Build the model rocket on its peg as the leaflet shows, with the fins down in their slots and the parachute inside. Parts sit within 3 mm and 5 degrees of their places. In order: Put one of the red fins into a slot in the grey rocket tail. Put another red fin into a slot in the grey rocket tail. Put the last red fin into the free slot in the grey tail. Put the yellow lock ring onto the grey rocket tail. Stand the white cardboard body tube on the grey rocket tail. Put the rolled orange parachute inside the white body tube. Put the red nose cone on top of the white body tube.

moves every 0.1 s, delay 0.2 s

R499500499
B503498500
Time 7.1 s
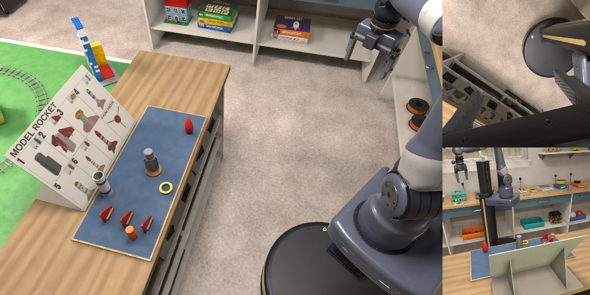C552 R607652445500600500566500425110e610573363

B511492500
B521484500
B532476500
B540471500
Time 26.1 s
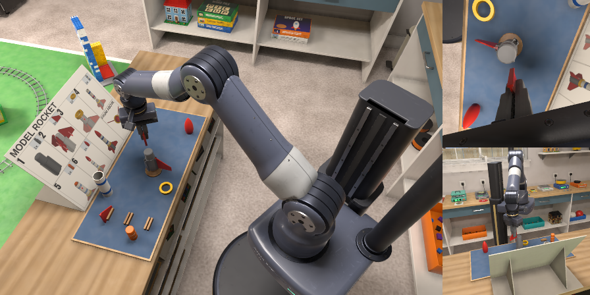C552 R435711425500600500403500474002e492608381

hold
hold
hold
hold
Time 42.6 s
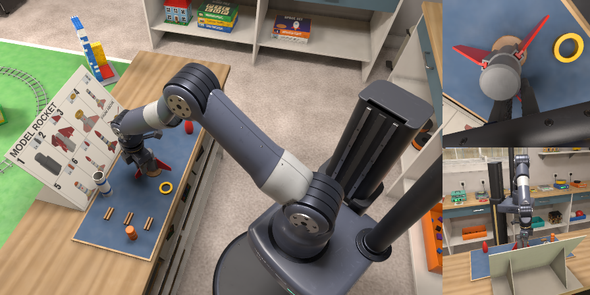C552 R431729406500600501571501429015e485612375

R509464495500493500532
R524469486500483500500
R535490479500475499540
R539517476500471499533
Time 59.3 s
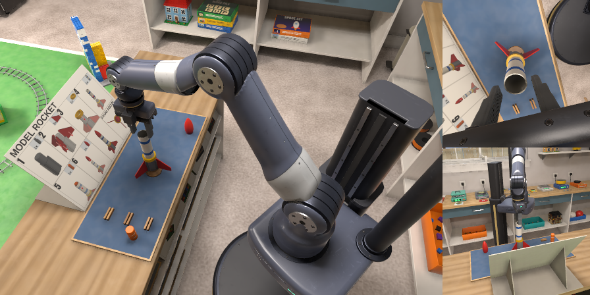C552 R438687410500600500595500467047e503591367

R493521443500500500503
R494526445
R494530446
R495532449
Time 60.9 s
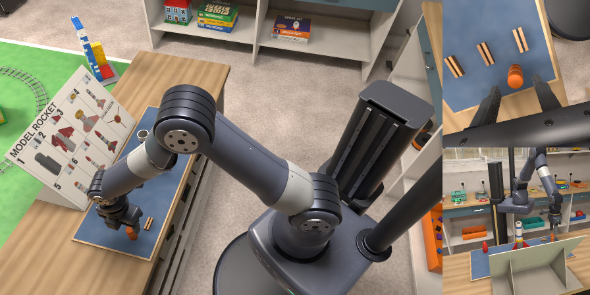C552 R431724350500600500595500467050e485601344

hold
R501499501
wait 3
R500503501
R500506501500500500496
R500509501
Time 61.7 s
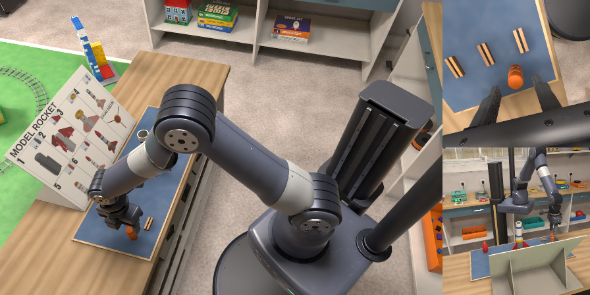C552 R431724350500600500595500467050e484601344

R501510500
R501508500500500500496
R501505500
R500503500500500500496
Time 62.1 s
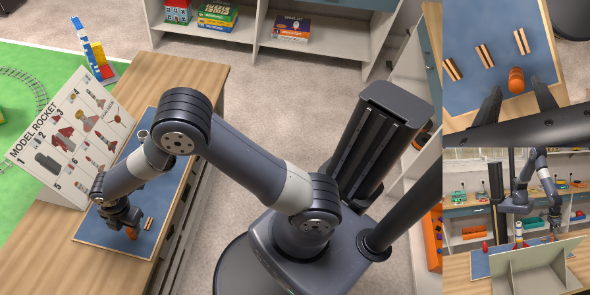C552 R431728350500600500595500467042e482603345

hold
R501499500
R501499500500500501496
hold
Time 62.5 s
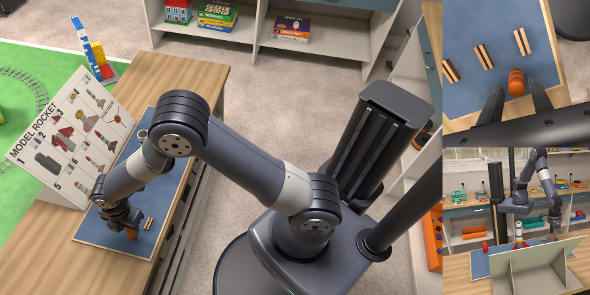C552 R431729350500600500595500467038e482604345

R501499500500500500496
hold
R501500500500500500496
hold
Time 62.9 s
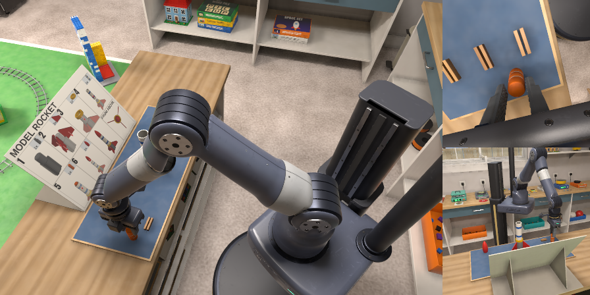C552 R431729350500600500595500467030e482603345

R501500500500500500496
R500499500
hold
R501499500500500500496
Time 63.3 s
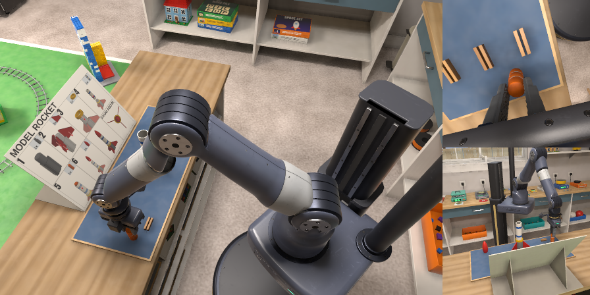C552 R431729350500600500595500467024e482604345

hold
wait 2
R500493500
R500484501
R501471506
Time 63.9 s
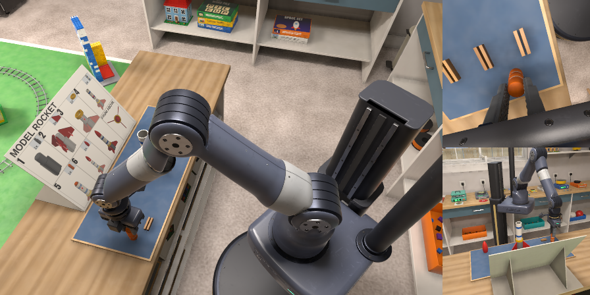C552 R431729350500600500595500467024e482603345

R502460512
R504453521
R504450529
R505451537
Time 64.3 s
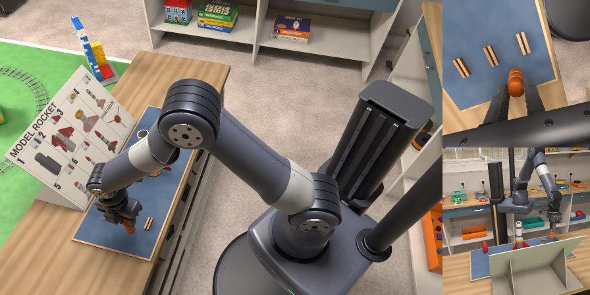C552 R431715354500600500595500467024e491594346

R506455540
R506457544
R506461546
R506465548501500500500
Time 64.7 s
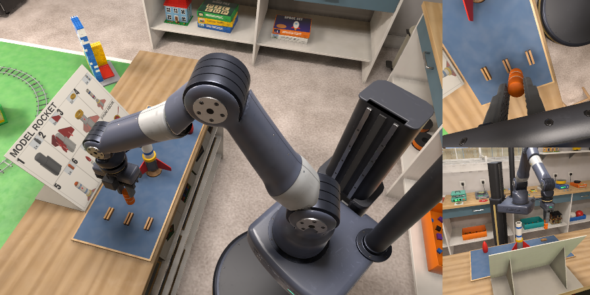C552 R433694371500600500595500467024e501587352

R507467550
R507470552
R507474552
R507482550
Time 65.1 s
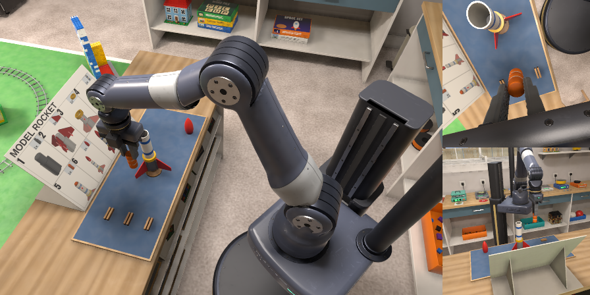C552 R436679392500600500595500467024e506586360

R506493543
R503504527
R501510510
R500507502
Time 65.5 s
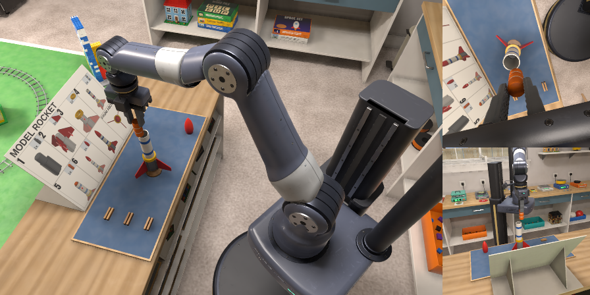C552 R439673412500600500594500467024e505590368

R501502499
hold
hold
hold
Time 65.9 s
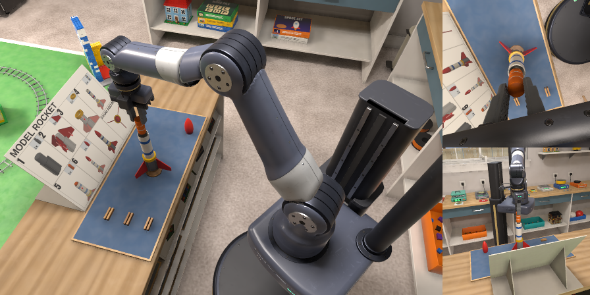C552 R439676414500600500594500467024e505590369

hold
hold
R500500499
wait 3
R501502499
R501507499
R501513499500500499500
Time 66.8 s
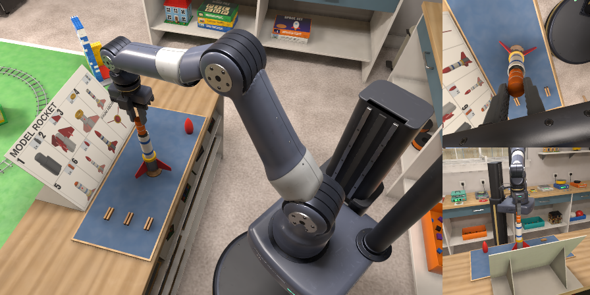C552 R438676414500600500594500467024e505590369

R501517500
R500521500
R500522500
R501518499
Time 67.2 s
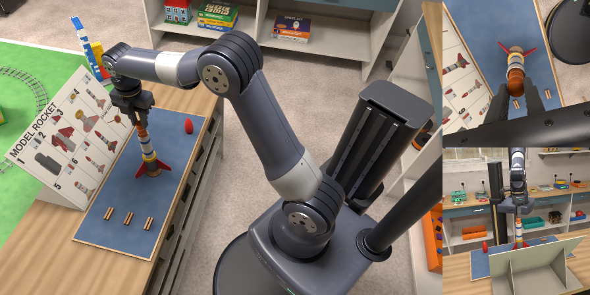C552 R439682414501600500594499467024e503592370

R501512499
hold
R501501499
hold
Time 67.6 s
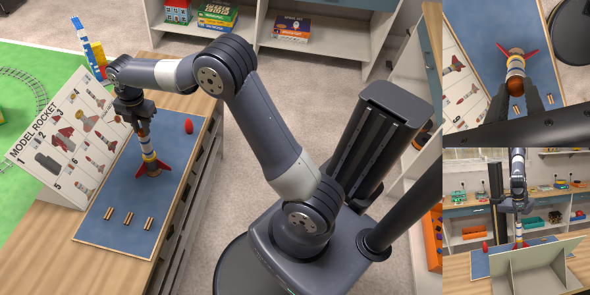C552 R438690414501600500594499467024e501594371

hold
R500499500500500500515
R500499500500500500514
hold
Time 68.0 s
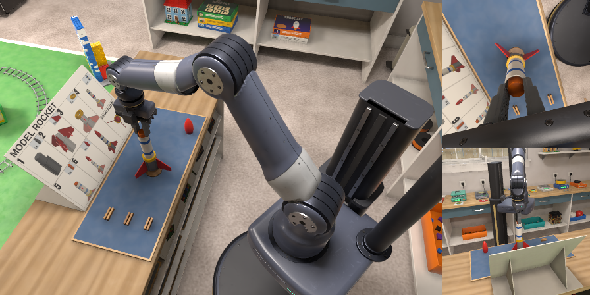C552 R439690413501600500594499467024e501594371

hold
R501499499
R501494499
R502489501500500501504
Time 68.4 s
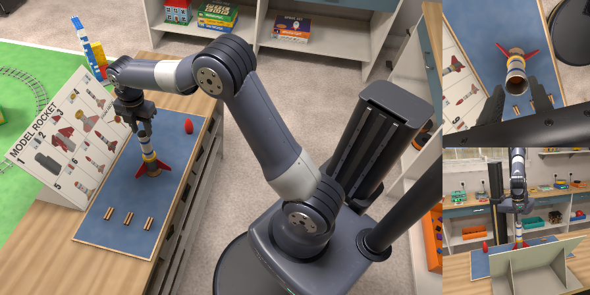C552 R439690414501600500594499467038e501594371

R508489511500503501500
R515495522500507500507
R522505534500511500500
R527515540500513500506
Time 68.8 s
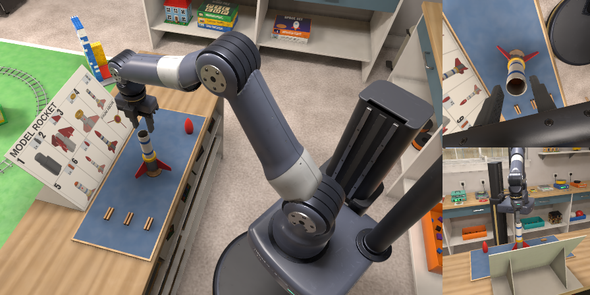C552 R442686419500600500593500463047e504593372

R529521542500516500500
R529523541500518500505
R527525539500517500500
R527528540501518500500
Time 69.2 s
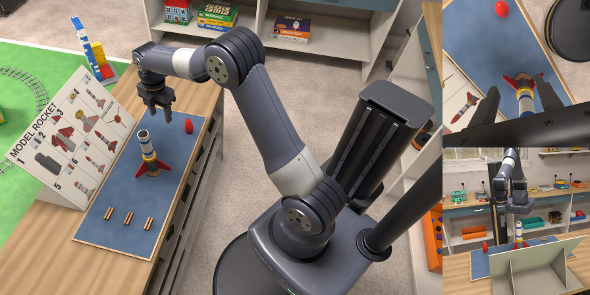C552 R454694436500600500582500442058e506597383

R525530538501517500500
R523531535501515500500
R519532529500513500500
R515530521500510500500
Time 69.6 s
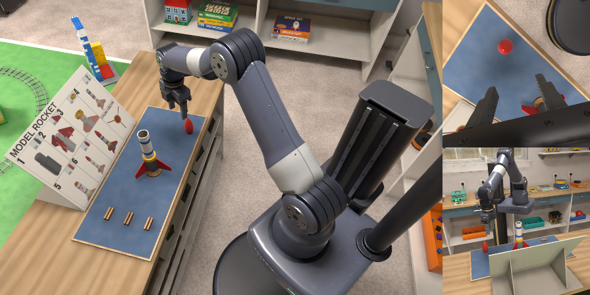C552 R464707453500600500565500424058e508606395

R509523510501506500500
R503514503
hold
R500501499
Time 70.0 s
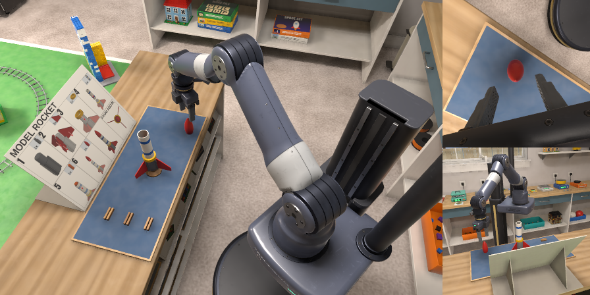C552 R469718459500600500557500418058e508613401

R500499499500500500500
hold
hold
R500503499
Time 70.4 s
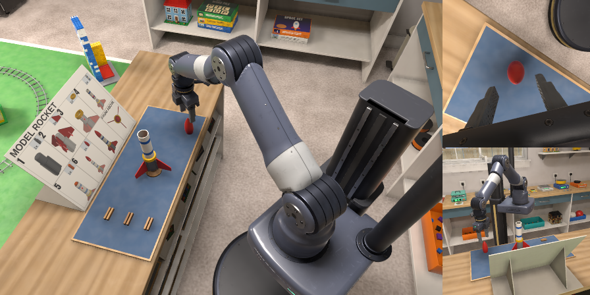C552 R469718459500600500557500418058e508613401

R500508499500500500496
R500516499
R500522499500500500493
R500527499
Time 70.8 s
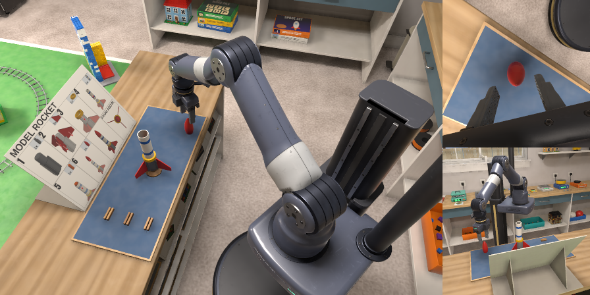C552 R468722459500600500557500418054e507615402

R500527499
R501523499
R500516499
R500510499
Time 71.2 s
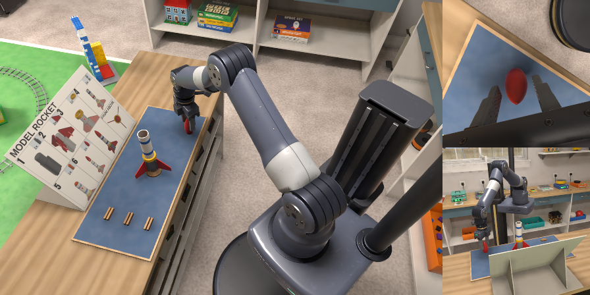C552 R468734459500600499557499418049e505622405

R500505499501500500497
R501502499501500500497
R501500499500500500500
hold
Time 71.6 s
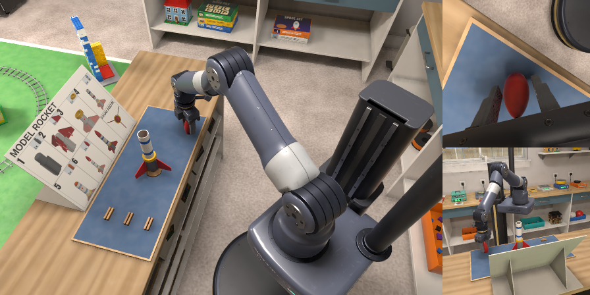C552 R468737459500600500557500418046e504624406

R500499500500500500460
R500499499500500500460
R500499499500500500463
hold
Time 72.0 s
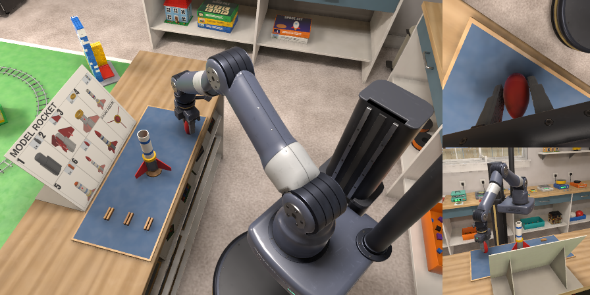C552 R468737459500600500557500418034e504624406

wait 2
R500492499
R500484498
R499471496
R497460494
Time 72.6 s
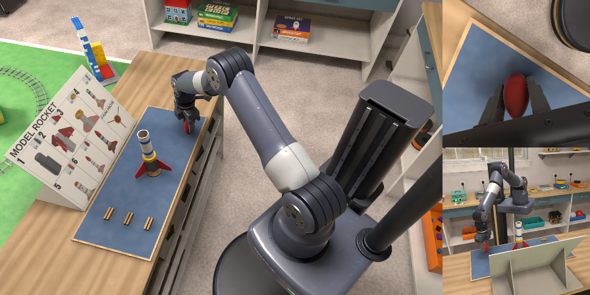C552 R468735460500600500557500418033e505622405

R494452489
R490447484
R486447477
R482449472
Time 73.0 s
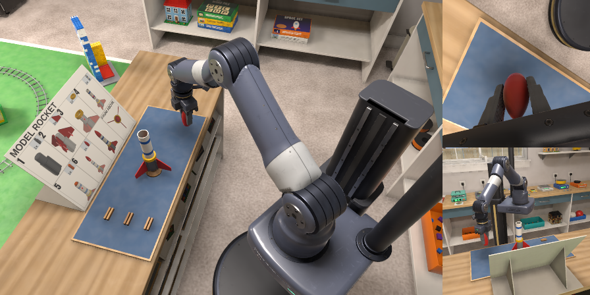C552 R466717456500600500557500418033e507609397

R480453468
R478457464
R476461461
R474466459
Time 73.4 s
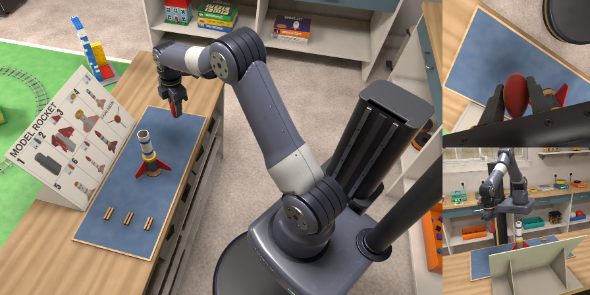C552 R458696444500600500557500418033e508598385

R472470456
R471477455
R473488457
R477499463
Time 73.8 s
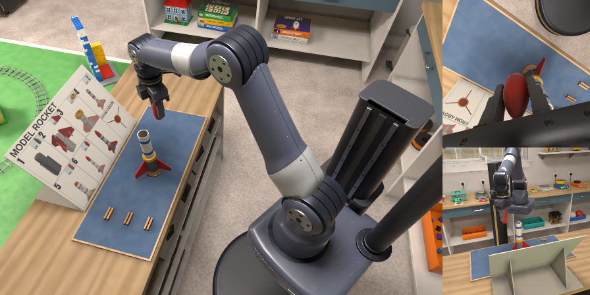C552 R447682426500600500557500417033e506592374

R487508478
R496511492
R500508498
R500502500
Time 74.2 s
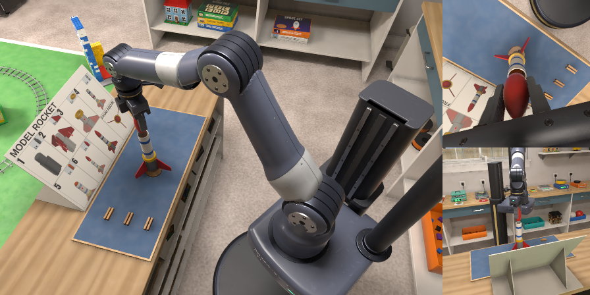C552 R438682413500600500556500417033e503592370

hold
hold
hold
R501501500
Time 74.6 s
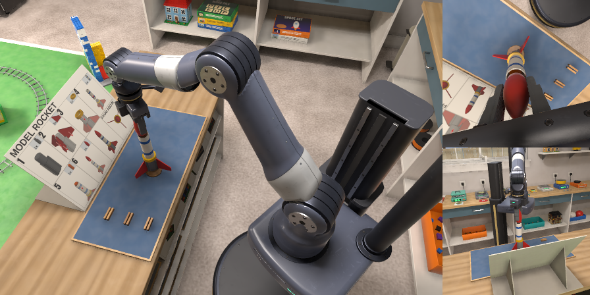C552 R438684413500600500557500418033e503592370

R502503500501500501500
R502505500
R501505499
R500505500
R501505500
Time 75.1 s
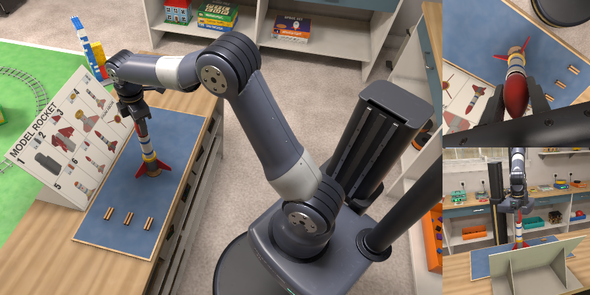C552 R439686413499600501557501418033e503592370

R501505499
R501505499
R500505499
R501504500
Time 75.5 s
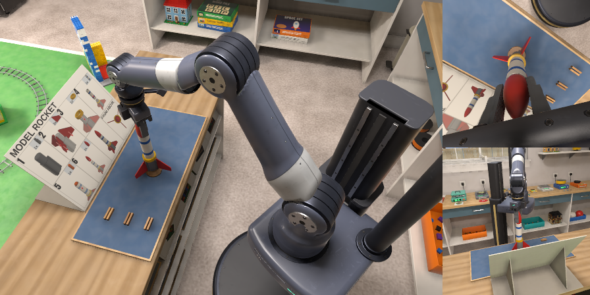C552 R439688413499600501557501418033e502593370

R501502499
hold
hold
hold
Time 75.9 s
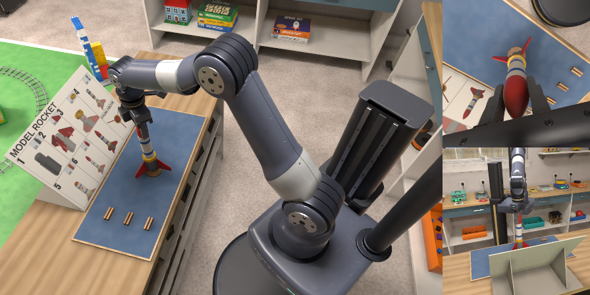C552 R439689413499600501557501418033e502593371

hold
R500500500500500500514
hold
hold
hold
